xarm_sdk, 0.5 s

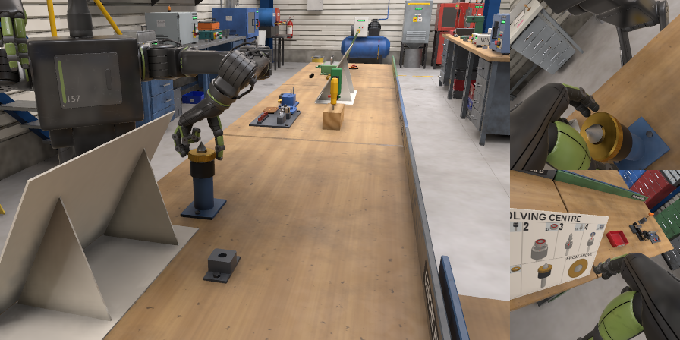R 456 -151 374, 0 0 -100, 100 0 0, 96, tips 15 -12 123, 24 105 124, 6 106 125, -10 40 66, -21 39 60. L 462 197 145, 0 0 -100, 74 68 0, 74, tips 15 -2 124, 23 -91 125, 6 -91 125, -10 -41 62, -22 -40 56. Base. Camera 1458 -117 466, -86 39 -33, 41 91 -1
right.set_servo_cartesian([455.9, -150.8, 373.8, -179.9, -0.1, 90.0])
right.set_gripper_position(850)
right.move_thumb(15.1, -12.3, 123.0)
right.move_index(23.9, 105.4, 124.4)
right.move_middle(6.1, 106.3, 125.3)
right.move_ring(-10.0, 40.0, 66.0)
right.move_little(-21.0, 38.8, 60.0)
left.set_servo_cartesian([461.9, 196.8, 145.5, 179.8, -0.1, 132.6])
left.set_gripper_position(655)
left.move_thumb(15.3, -2.0, 124.4)
left.move_index(23.5, -91.0, 125.3)
left.move_middle(6.1, -91.0, 125.2)
left.move_ring(-10.3, -41.1, 61.5)
left.move_little(-21.7, -39.6, 55.9)
base.move(0.0, 0.0, 0.0)

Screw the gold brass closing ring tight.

right.set_servo_cartesian([455.8, -150.8, 373.8, -179.8, 0.0, 90.0])
right.move_thumb(14.9, -12.0, 123.1)
right.move_index(23.6, 105.5, 124.3)
right.move_middle(5.5, 106.3, 125.3)
right.move_ring(-10.2, 40.1, 65.7)
right.move_little(-20.7, 38.8, 59.9)
left.set_servo_cartesian([460.8, 197.8, 145.3, 179.7, -0.1, 134.4])
left.set_gripper_position(644)
left.move_thumb(15.0, -2.2, 124.4)
left.move_index(23.6, -91.8, 125.2)
left.move_middle(6.6, -90.4, 125.2)
left.move_ring(-10.3, -40.9, 65.8)
left.move_little(-21.3, -39.1, 59.9)
base.move(-0.1, 0.0, 0.0)
